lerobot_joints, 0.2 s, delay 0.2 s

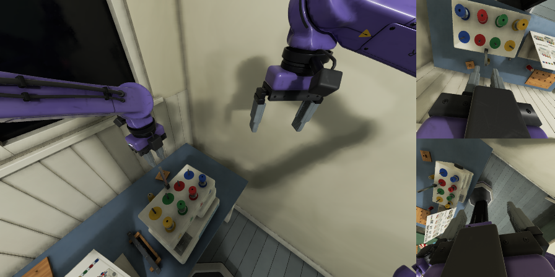R joints 152 41 69 98 7 -134 104, 389 -169 1321, 0 0 -100, 0 -100 0, 94. L joints 169 11 20 112 5 -73 -80, 431 164 1151, -1 -1 -100, -81 59 0, 28. Torso joints 798. Base. Camera 133 -2 1520, 73 -2 -68, -3 -100 0
{"right_j1.pos": 152.0, "right_j2.pos": 41.2, "right_j3.pos": 68.6, "right_j4.pos": 98.2, "right_j5.pos": 7.2, "right_j6.pos": -134.0, "right_j7.pos": 104.5, "right_grip.pos": 100, "left_j1.pos": 169.4, "left_j2.pos": 11.1, "left_j3.pos": 20.0, "left_j4.pos": 112.3, "left_j5.pos": 5.1, "left_j6.pos": -73.4, "left_j7.pos": -79.9, "left_grip.pos": 29, "t1.pos": 798.4, "forward.pos": 0.0, "left.pos": 0.0, "turn_left.pos": 0.0}

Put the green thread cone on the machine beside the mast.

{"right_j1.pos": 152.3, "right_j2.pos": 41.1, "right_j3.pos": 68.6, "right_j4.pos": 98.3, "right_j5.pos": 7.4, "right_j6.pos": -133.9, "right_j7.pos": 104.7, "right_grip.pos": 100, "left_j1.pos": 169.8, "left_j2.pos": 11.3, "left_j3.pos": 19.8, "left_j4.pos": 112.7, "left_j5.pos": 5.0, "left_j6.pos": -73.3, "left_j7.pos": -80.0, "left_grip.pos": 29, "t1.pos": 798.3, "forward.pos": -3.0, "left.pos": 0.0, "turn_left.pos": 1.3}
